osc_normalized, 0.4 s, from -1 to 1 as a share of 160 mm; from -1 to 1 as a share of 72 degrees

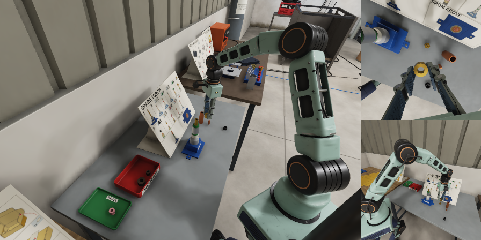R 561 -38 142, 1 0 -100, 98 -20 1, 32. Base. Camera -54 491 721, 68 -40 -62, -49 -87 3

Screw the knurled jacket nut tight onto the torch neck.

[-0.106, 0.172, 0.424, -0.004, -0.001, 0.641, 0.66, 0.000, 0.000, 0.000]
